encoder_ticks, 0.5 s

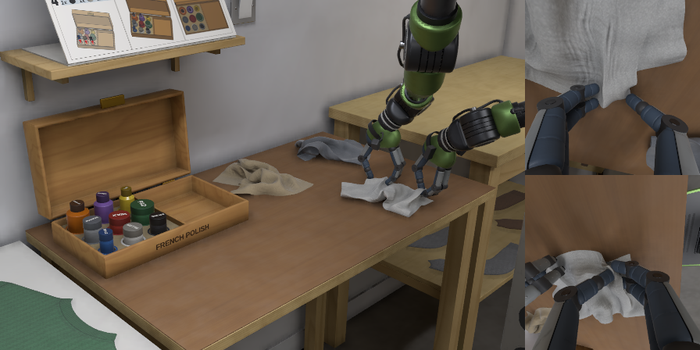R joints -40 -28 94 -65 -38 -88, 327 -121 848, 27 5 -96, -96 11 -27, 0, tips 0 -4 141, 12 6 144, -12 6 144. L joints -49 26 37 -45 -56 -87, 466 -123 836, -1 0 -100, 94 34 -1, 37, tips 0 28 145, 12 -26 146, -12 -26 146. Torso joints 826. Base. Camera -589 1169 1527, 71 -59 -39, -64 -77 1
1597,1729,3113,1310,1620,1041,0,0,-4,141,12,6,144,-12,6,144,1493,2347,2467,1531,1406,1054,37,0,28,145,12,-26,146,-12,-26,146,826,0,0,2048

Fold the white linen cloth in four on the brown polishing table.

1597,1729,3114,1312,1620,1040,0,0,14,130,12,-11,136,-12,-11,136,1494,2349,2459,1532,1410,1055,10,0,14,143,12,-15,144,-12,-14,144,826,0,0,2048
